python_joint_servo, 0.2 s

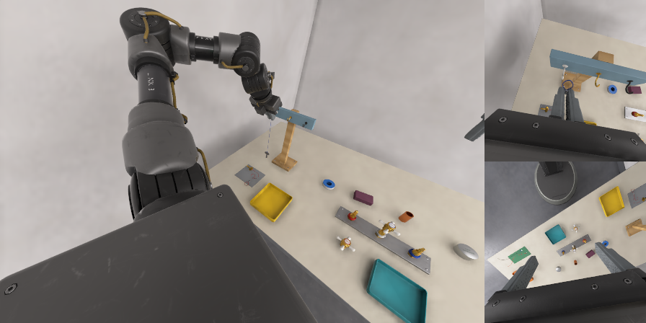R joints 153 -13 -124 68 -76 74 160, 457 17 511, 0 0 -100, 0 100 0, 110. L joints -13 116 14 115 -57 -6 -36, 507 556 303, 55 17 -82, 30 -95 0, 5. Torso joints 747. Base. Camera 91 73 628, 36 63 -68, 87 -49 0
right.servo_j([2.664, -0.229, -2.162, 1.183, -1.331, 1.290, 2.792])
right.gripper.move(0.110)
left.servo_j([-0.230, 2.024, 0.239, 2.004, -0.988, -0.098, -0.625])
left.gripper.move(0.005)
torso.move(0.747)
base.move(0.000, 0.000, 0.000)

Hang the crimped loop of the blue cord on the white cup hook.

right.servo_j([2.664, -0.227, -2.160, 1.185, -1.331, 1.288, 2.792])
left.servo_j([-0.215, 2.009, 0.224, 1.983, -0.992, -0.095, -0.657])
left.gripper.move(0.000)
